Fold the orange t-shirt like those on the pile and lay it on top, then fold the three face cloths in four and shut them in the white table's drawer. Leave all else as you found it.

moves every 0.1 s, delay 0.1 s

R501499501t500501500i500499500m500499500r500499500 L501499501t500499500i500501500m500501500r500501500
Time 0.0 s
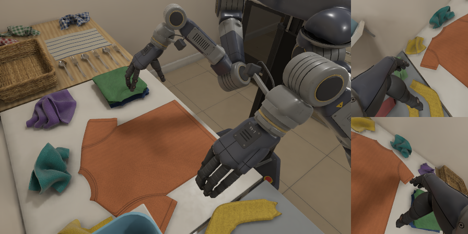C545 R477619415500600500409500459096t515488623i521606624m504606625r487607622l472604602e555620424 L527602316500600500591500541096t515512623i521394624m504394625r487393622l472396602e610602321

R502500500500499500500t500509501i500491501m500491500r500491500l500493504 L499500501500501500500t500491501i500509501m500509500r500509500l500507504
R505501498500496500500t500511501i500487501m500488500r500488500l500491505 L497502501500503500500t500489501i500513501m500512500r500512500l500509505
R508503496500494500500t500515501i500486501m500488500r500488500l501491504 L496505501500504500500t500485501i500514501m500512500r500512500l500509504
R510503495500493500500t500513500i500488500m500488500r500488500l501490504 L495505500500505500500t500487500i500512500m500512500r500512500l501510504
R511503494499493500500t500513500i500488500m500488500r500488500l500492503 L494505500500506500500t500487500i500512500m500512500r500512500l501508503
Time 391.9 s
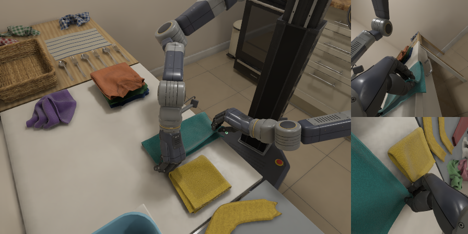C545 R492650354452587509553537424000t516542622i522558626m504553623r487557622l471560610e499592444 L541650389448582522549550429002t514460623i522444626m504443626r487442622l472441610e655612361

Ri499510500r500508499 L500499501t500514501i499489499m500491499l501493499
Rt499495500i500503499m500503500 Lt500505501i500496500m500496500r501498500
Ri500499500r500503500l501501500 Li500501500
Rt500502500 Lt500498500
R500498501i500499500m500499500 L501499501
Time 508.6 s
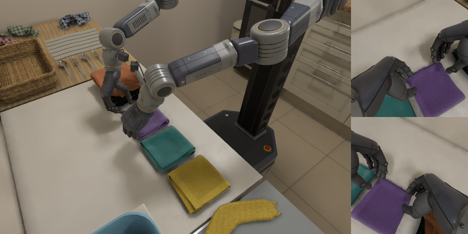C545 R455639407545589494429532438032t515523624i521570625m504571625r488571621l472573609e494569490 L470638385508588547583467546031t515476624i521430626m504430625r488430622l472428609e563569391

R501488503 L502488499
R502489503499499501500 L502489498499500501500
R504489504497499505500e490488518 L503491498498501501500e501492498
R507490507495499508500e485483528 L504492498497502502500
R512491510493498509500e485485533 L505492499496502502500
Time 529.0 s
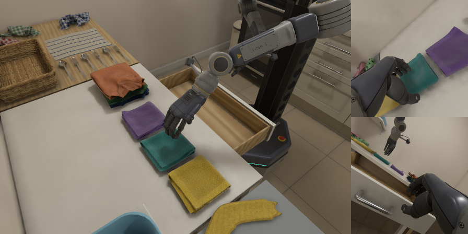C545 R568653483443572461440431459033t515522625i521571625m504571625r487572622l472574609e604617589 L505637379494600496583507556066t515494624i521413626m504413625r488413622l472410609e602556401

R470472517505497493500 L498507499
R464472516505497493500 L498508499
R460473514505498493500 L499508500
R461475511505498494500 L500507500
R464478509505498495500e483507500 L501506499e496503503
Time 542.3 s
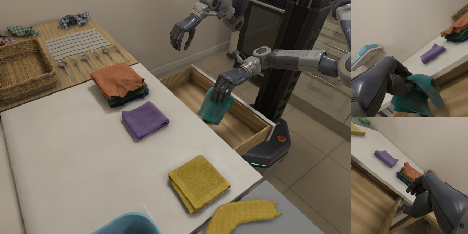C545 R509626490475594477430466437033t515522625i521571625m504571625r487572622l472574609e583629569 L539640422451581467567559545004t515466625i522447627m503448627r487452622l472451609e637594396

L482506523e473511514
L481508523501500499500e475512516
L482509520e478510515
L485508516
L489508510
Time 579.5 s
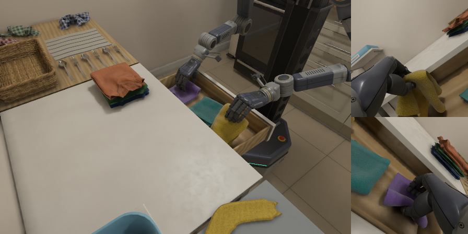C545 R517674479491599492426487434039t515520624i521574625m504574625r488574622l472576609e592631560 L553650404440574470566567533003t516464625i521445627m501447626r488456620l473452609e678614424

hold
hold
hold
hold
hold
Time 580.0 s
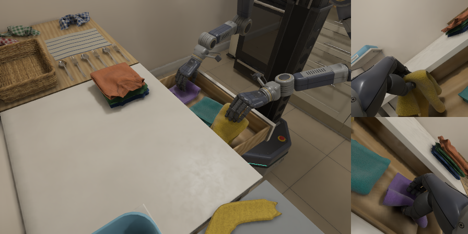C545 R516674479491599492426488433038t515520624i521573625m504574625r488574621l472576609e592631560 L553650404440574471567567533003t516464625i521445627m501447626r488456620l473452609e678614423

hold
hold
hold
hold
hold
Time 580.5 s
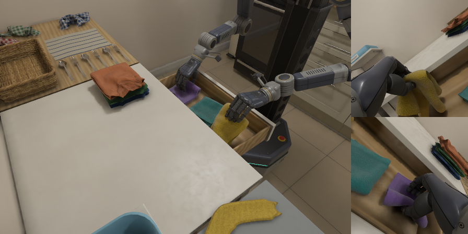C545 R517674479491599492426488433038t515520624i521573625m504574625r488574621l472576609e592631560 L553650404440574471567567533003t516464625i521445627m501447626r488456620l473452609e678614423

hold
hold
hold
hold
R501499501501500499500 L498500499
R502498502 L495501497499500501500
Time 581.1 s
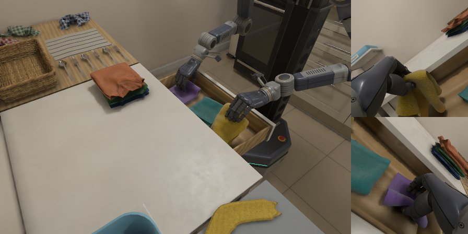C545 R517674479491599492426488433038t515520624i521573625m504574625r488574621l472576609e592631560 L553650404440574471567567533003t516464625i521445627m501447626r488456620l473452609e678614423

R502497502501500498500 L493501495
R503497502502500498500 L493501495500499501500
R503496502502500498500 L493501495499500501500
R503495502502500498500 L492502495499500502500
R503495503 L492502494
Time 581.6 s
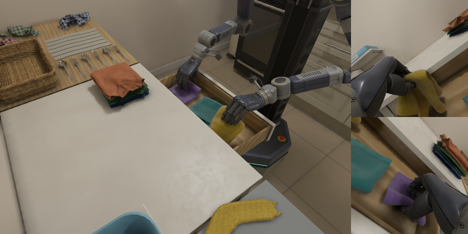C545 R518673480495600495426493433038t515520624i521573625m504574625r488574621l472576609e592631558 L549651401439573470565569532003t516464625i521445627m501447626r488456620l473452609e675616424

R504495503501500499500 L491502495499500501500
R505494503501500498500 L491502495499500501500
R505493504 L492502495
R505491504 L495503496500500501500
R506490504501500500500 L498505498
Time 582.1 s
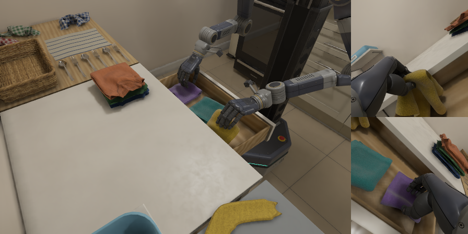C545 R520670481497600497426496433038t515520624i521573625m504574625r488574621l472576609e592631559 L544652398437572469564570532003t516464625i521445627m501447626r488456620l473452609e670619425

R506488504 L500507501500500500500
R506486505 L503509502500500498500
R506487505499500500500 L505510504501500497500
R506489504498500501500 L507511505502500497500
R505489504498500502500 L509511506502500497500
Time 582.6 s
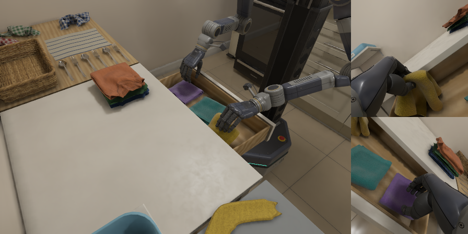C545 R523663484497600497426495433038t515520624i521573625m504574625r488574621l472576609e592630562 L545658399439573470566568533003t516464625i521445627m501447626r488456620l473452609e669619425

R505489504498499502500 L510511507502500496500
R504489504497500503500 L510510507502500495500
R504489504497500503500 L510511507502500494500
R505489503497500503500 L510511507503500494500
R505489504497500503500 L510510507503500494500
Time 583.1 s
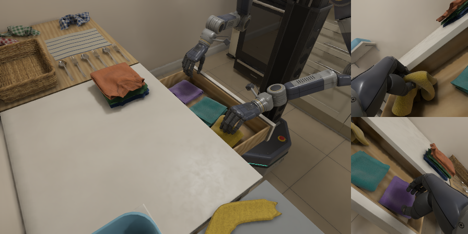C545 R525657485492599492426488433038t515520624i521573625m504574625r488574621l472576609e592629568 L550664402446579473571561535003t516464625i521445627m501447626r488456620l473452609e672618426

R505489504497500504500 L510509507503500493500
R505489504497500504500 L509509507504500492500
R505490504497500503500 L509509507504500492500
R505491504496500503500 L508508507504500492500
R505491504497500504500 L508507507504500492500
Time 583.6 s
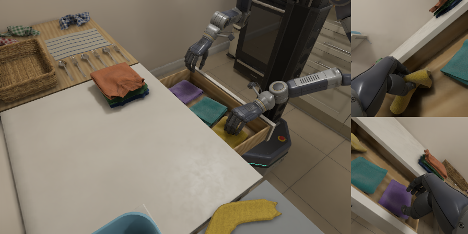C545 R528651487485598486427480434038t515520624i521573625m504574625r488574621l472576609e593626576 L556670406457588479579548539003t516464625i521446627m501447626r488456620l473452609e673613418

R506492504497500503500 L508506506504500493500
R505493504497500503500 L507505505504500493500
R505493504497500503500 L507504505504500492500
R505494504497500503500 L507504505503500493500
R505495504498500502500e500493511 L506504505503500493500t506453472
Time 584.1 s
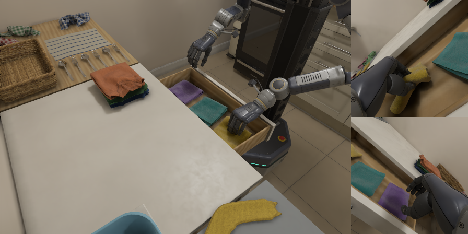C545 R530647488479596481429471436038t515520624i521573625m504574625r488574621l472576609e594623583 L560674409470594485584534542003t516464625i521446627m501447626r488456620l473452609e669606409

R505495503498500502500 L506503505503500493500
R505496503498500502500 L505502505503500494500
R504497504498500502500 L505503505503501495500e482479479
R504497503 L504502503502500496500e471467470
R502498502499500501500 Le476475479
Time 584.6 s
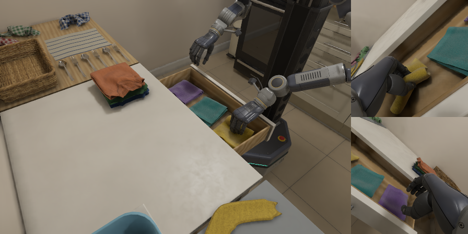C545 R532645490475594477430466437038t515520624i521573625m504574625r488574621l472576609e596619588 L563676411480598490588522543003t516464625i521446627m501447626r488456620l473452609e663599401

hold
L501499501
hold
hold
hold
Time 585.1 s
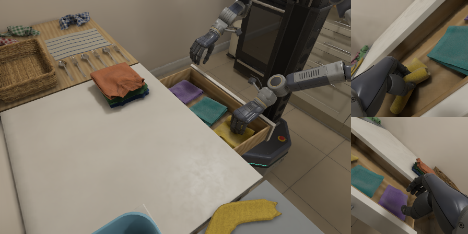C545 R532645490475594477430466437038t515520624i521573625m504574625r488574621l472576609e596618589 L564676411481598490588521543003t516464625i521446627m501447626r488456620l473452609e657593396

L500499502500502500500
L500499503500504500500
L499499503501506500500
L499500503501506500500
L499500503500506500500
L500499502500505499500
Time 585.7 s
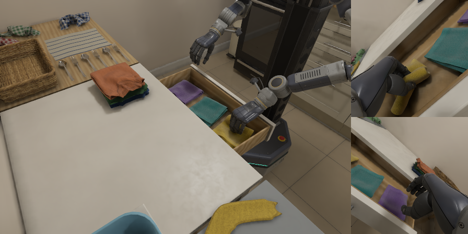C545 R532645490475594477430466437038t515520624i521573625m504574625r488574621l472576609e596618589 L563676413480598493591521537003t517464625i521446627m501448626r488456620l473452609e657591394

L500499502
L500500501500501500500
hold
hold
L501499501
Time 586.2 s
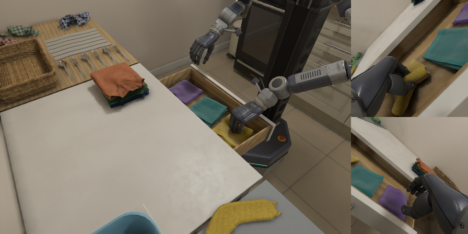C545 R532645490475594477430466437038t515520624i521573625m504574625r488574621l472576609e596618589 L563676413480598493592521532003t517464625i521446627m501448626r488457620l473452609e656589394

Lt505454474l500499500
L500499501t503466484i498518492m503506496r499494501l498494501
L500498500t499493496i499498498m503491499r498479503l498485501
L500498500t498514500i500483499m502481500r499475503l499478501
L500498500500500499500t498518499i501481499m502484499r499476501l501480500
Lt498519500i501483498m501484500r501487499l501490499
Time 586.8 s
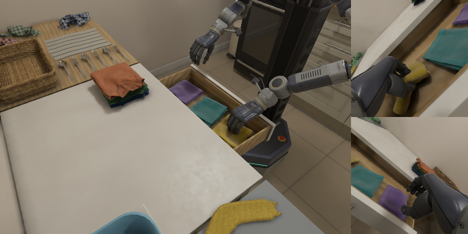C545 R532645490475594477430466437038t515520624i521573625m504574625r488574621l472576609e596618589 L563675413481598493592520532018t516468624i521436626m504435625r487436623l471434611e656589394

L499498500t500510500i500493499m500493500l501493499e493493496
L500497500t500502500i500499499m500498500r501498500e490491495
Lt500498500i500502500r500499500e490491495
L500498501i500502501
L499498501500500499500t500498500e491492496
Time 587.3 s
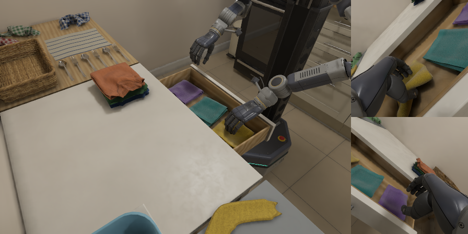C545 R532645490475594477430466437038t515520624i521573625m504574625r488574621l472576609e596619589 L563675413481598493593520532040t515481624i521426625m504426625r488426622l472424610e652585391

Le492493497
hold
hold
hold
R503499502t500505500i500496500m500496500r500495500l500494500 L502497501e495493497
R505499503499501501500 L503496502e489487495
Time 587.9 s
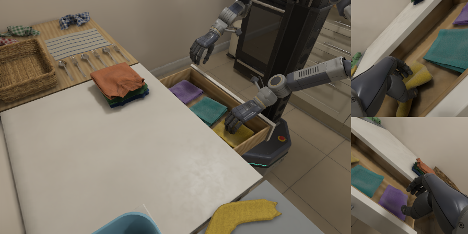C545 R532645490475594477430466437038t515520624i521573625m504574625r488574621l472576609e596618589 L562674413482598493593519532038t515480624i521427626m504426625r487426621l472424610e650583390

R506500503499501502500i500495500m500496500r500495500l501494500 L503495503501500499500e484482494
R508500504499501502500t500504500i500495500m500496500r500495500l501494500 L503494503e481479494
R510500505498501502500t500504500m500496500r500495500 L503492503e482479495
R513501506497501502500t500504500i500495500m500496500r500495500l500495500 L504490503e485479496
R516503507497502503500t500504500i500495500m500496500r500495500l500496500 L505489503e487482498
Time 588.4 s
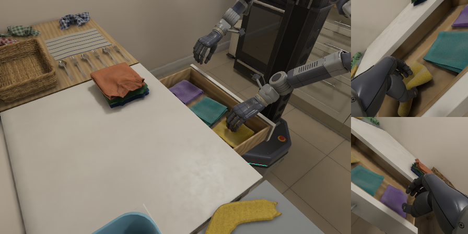C545 R536645491471593475430462439025t515527624i521566625m504567625r488566621l473567609e600616592 L564672414483598494593518533038t515480624i521427626m504426625r487426621l472424610e642574388

R518505507497502504500t500504500i500495500m500496500r500495500l500496500 L506488504e489481498
R519507507497503504500t500504500i500495500m500496500r500495500l500496500 L506487505e487480499
R519509507497503504500t500504500i500495500m500495500r500495500l500496500 L505487504e491482499
R519512507497503504500t500504500i500495500m500495500r500495500l500496500e542483492 L506487504499500501500e500488499
R518515506496503504500t499505500i500495500m500495500r500495500l500496500e536484491 L506485504499500502500e508493498
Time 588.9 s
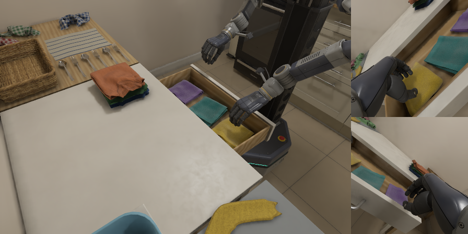C545 R545648495464589472430454445013t516532624i521559625m504561625r488559622l473561609e616608594 L567665416483598494593518533038t515480624i521427626m504426625r487426621l472424610e636563387

R517519504497503504500t499505500i500495500m500495500r500495500l500496500e517491496 L506484504499500503500e518498498
R514521503497503504500t500505500i500495500m500495500r500495500l500496500 L506483504499501504500e525501498
R509520501497503504500t500505500i500495500m500495500l500496500e486505505 L507481503498501504500e525498499
R506520499497503504500t500505500m500495500e485509502 L506479501498501504500
R504520499497502504500t500506498i500496498m500499499e484511500 L506478499498502505500
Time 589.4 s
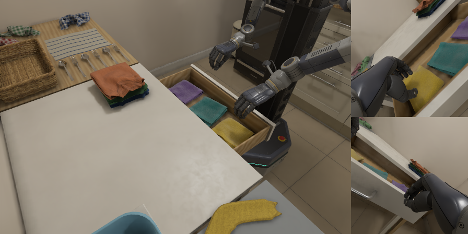C545 R553658496456584469431446452000t515539625i521552626m504554625r488551622l472554609e623604594 L570656417477597492592524531038t515480624i521427626m504426625r487426621l472424610e646561386

R502519498497500503500t502520492i499489495m500495498 L506477497498502506500
R500518498498500502500t503524489i499487494m501494497 L506477496499501505500
R500516498498500503500t502515495i499491497m500496499 L507478495499501505500
R499513497498500503500t502504499i499495499m500499500 L507480494499501505500
R499511497499500502500t501500500i498498499m499500500 L506482493499501504500
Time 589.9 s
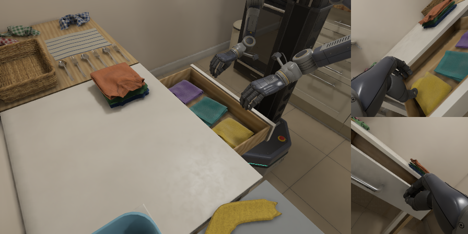C545 R553668495450580466434440455000t514545623i523551626m504550625r488551622l472553609e614610593 L573644415468594490590534528038t515480624i521427626m504426625r487426621l472424610e657555386

R498509497499500502500t500500499 L506483493499501503500
R497508496i500498499m501500500 L506485493499501503500
R497506497499500501500m501500500 L506487494
R498504498499500501500t501505499 L505490495499500502500
R499502499m500499500 L502494497
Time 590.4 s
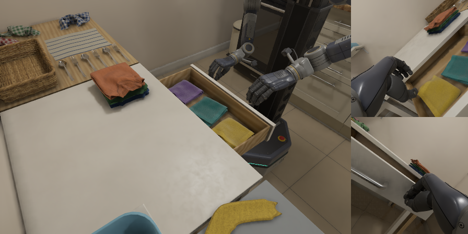C545 R552673492448577464436436457000t513540624i521549625m504551625r488551622l472553609e610614590 L576635411462592489588539526038t515480624i521427626m504426625r487426621l472424610e667548389

L501498500
Rt501504499i500501500
R500500501t501503499i500502500
hold
Rt501503499
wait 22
Rt500503499i501503501
hold
Rt500502498i501502500
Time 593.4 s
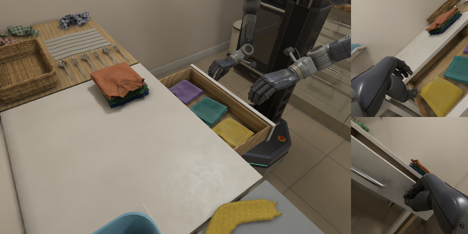C545 R552674492447577464436436457000t513540624i522550625m504550625r488551622l472553609e609615590 L576634410461591488588541526038t515480624i521427626m504426625r487426621l472424610e669548389

Rt500502499
Rt501503499
Rt501504499i500501500 L500500501t500496500i500506499m500504500r500505500l500504500
L497504502500501499500
L494509502501501498500t500496500i500506500m500504500r500505500l500504500
L493513502501501497500t500496500m500504500r500503500l500504500
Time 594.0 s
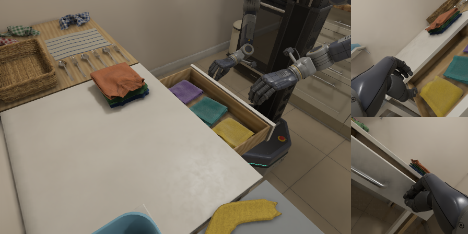C545 R552674492447577464436436457000t513540624i522549625m504550625r488551622l472553609e609615590 L576634410461592489588540525032t515477624i521431625m504429625r487430621l472427610e668548389

L492515503501502497500i500501500m500501500r500502500
Ri500502500 L490517503500502497500t501484496i500507498m500504499
L489519503500502496500t500497499i500503499m500501500
L488521502501502495500t501488497i500507499m500503500
L487523502501502496500t499507502i500496501m500500501
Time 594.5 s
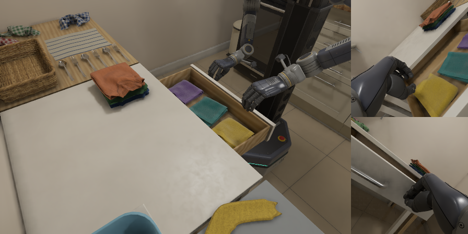C545 R552674492447577464436436457000t513540624i522549625m504550625r488551622l472553609e609615590 L571644411467594491591534523015t516466622i521438624m504434624r488433621l472431610e658552386

L486524502501502496500
L485524502501502496500
L484525502501502496500t500504501
L485525502501502496500
L488524501501502496500
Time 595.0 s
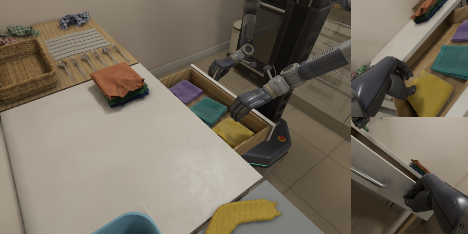C545 R552674492447577464436436457000t513540624i522549625m504550625r488551622l472553609e609615590 L564656412474596495594527520023t515472624i521434625m504434625r488433621l472431610e644560386

L492524500500502496500
L496523500
Ri501502500 L499522500500500499500
L500520501500500499500
L500517501500500499500
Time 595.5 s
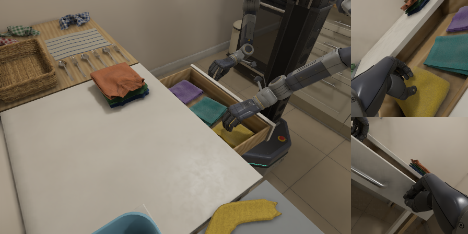C545 R552674492447577464436436457000t513540624i522549625m504550625r488551622l472553609e610615590 L559671412480598496596520518024t515473624i521434625m504434625r488433621l472431610e637569387

L501515500
L501512500
hold
L501502501m499500500
hold
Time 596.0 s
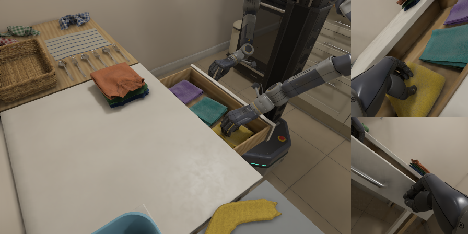C545 R552674492447577464436436457000t513540624i522548625m504550625r488551622l472553609e610615590 L559678412481598496596520518024t515472624i521434625m504433625r488433621l472431610e636575389

hold
L501501503
L501501505
L501502508i500500501
L502502510t501502501
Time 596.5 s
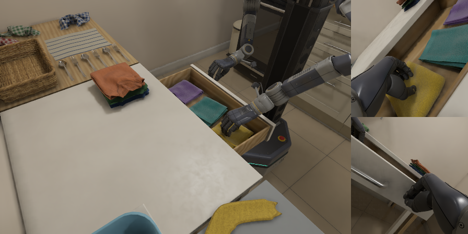C545 R552674492447577464436436457000t513540624i522548625m504550625r488551622l472553609e609615590 L559678412481598496596520518024t514472624i521434625m504433625r488433621l472431610e636575389

L502501511
L502501511t502503501m501501500
L502502511
L502502511t503504501
L502502511t503504500i500500499
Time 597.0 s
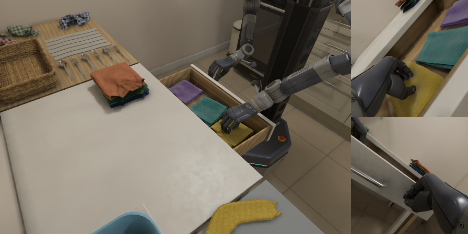C545 R552674492447577464436436457000t513540624i522548625m504550625r488551622l472553609e609615590 L559678416481598496596520518023t513471624i521434626m504433625r488433621l472431610e634575389

Rt500503498 L502502510
Ri500503500 Lt503504500m500501500
Lt503504501
Lt503504501
Lt501500500i500501500r500506500l500506500
L501500503t501497500i500502500m500501500r500505500
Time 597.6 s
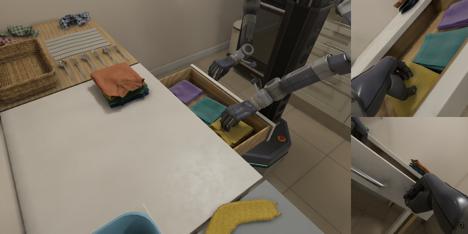C545 R552674492447577464436436457000t513540623i522549625m504550625r488551622l472553609e609615590 L559678419481598496596520518024t515472624i521434625m504434625r488433621l472431610e633576389

Rt501504499 L501495503t501502500i500497500m500497500r500499501l500499501
L501489503t501512501i500488501m500488501r500487501l500489501
L501483502500500501500t500519501i500483500m500482500r500479500l500481500
L500478500t500517500i500485500
L501475500500500502500r500490499l501489499
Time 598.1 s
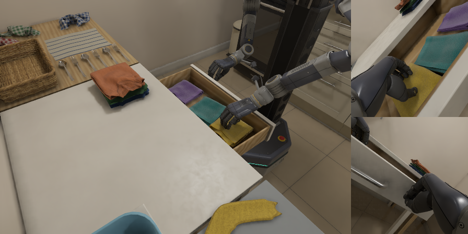C545 R551674492447577464436436457000t513540623i522549625m504550625r488551622l472553609e610615590 L560674420480598496596520518042t515481625i521424626m504424626r487425623l472425611e633572388

L503472500499500503500l501494499
Ri500502500 L506470498499500504500
L508469496499500504500e523481495
L510469495499500504500e526481496
L511469494499500505500e525481498
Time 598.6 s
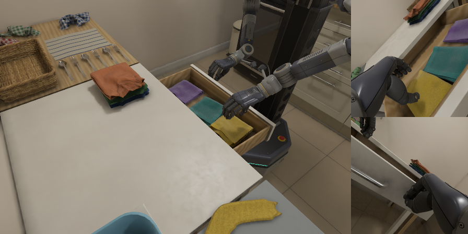C545 R552674492447577464436436457000t513540623i522549625m504550625r488551622l472553609e609615590 L561659418475597495595525517060t515491624i521416625m504416625r487415622l473413609e640562386

L512470493499500505500e528482500
Ri501502500 L513473493500500505500e532484501
L514475492500500505500e534486503
L514477490499500504500e533487505
L513480490499500504500e531491507
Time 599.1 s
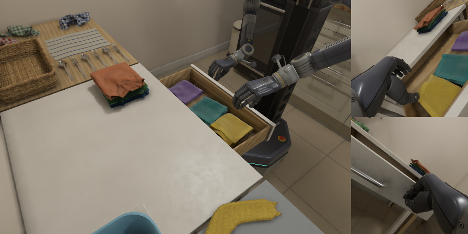C545 R552674492447577464436436457000t513540623i522548625m504550625r488551622l472553609e609615590 L568643414466594494592534517060t515491624i521416625m504416625r487415622l473413609e656552386

L512483491499501504500
L511486492499500503500
L509489494500500502500
L505494497500500501500
Ri500502500
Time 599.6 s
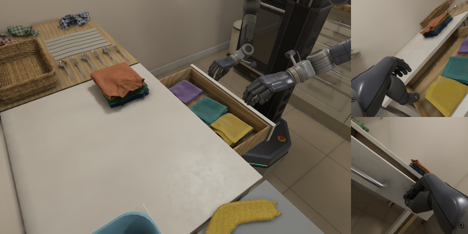C545 R552674492447577464436436457000t513540623i522548625m504550625r488551622l472553609e610615590 L574634409461592493590540516060t515491624i521416625m504416625r487415622l473413609e671548390

L500499501
hold
hold
R499501500499500501500
R497502499
R496503498499500501500
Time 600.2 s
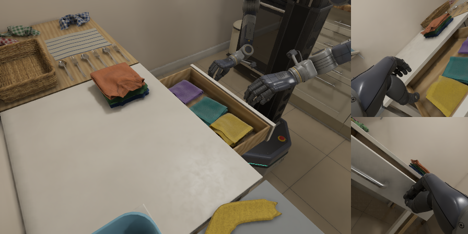C545 R551674492447576463437435457000t513540623i522548625m504550625r488551622l472553609e609615590 L574634408460591493590540517060t515491624i521416625m504416625r487415622l473413609e672548390

R496503497
R496503497499500501500
R495503497
R494502497499500501500
R494502497499500502500
